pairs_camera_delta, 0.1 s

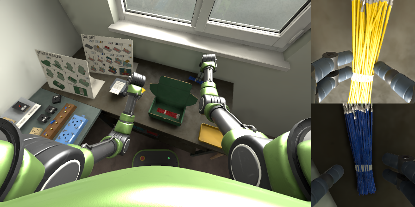R 372 -222 964, -1 49 87, -51 75 -42, 50, tips 0 -35 146, 12 33 147, -12 33 147. L -142 -62 853, 6 47 88, -77 -54 34, 25, tips 0 22 144, 12 -20 146, -12 -20 146. Base. Head 0 62. Camera 1557, 0 -47 -88

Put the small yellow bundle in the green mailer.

R: position x=+0 y=+0 z=+0 grip=+1 thumb thumb_x=+0 thumb_y=-1 thumb_z=+0 index index_x=+0 index_y=+0 index_z=+0 middle middle_x=+0 middle_y=+0 middle_z=+0 | L: position x=+31 y=+37 z=-45 rotation rx=+0.0 ry=+9.1 rz=+16.1 grip=-15 thumb thumb_x=+0 thumb_y=-11 thumb_z=-4 index index_x=+0 index_y=+8 index_z=-2 middle middle_x=+0 middle_y=+8 middle_z=-2 | base forward=+0 left=+0 turn_left=+0.0
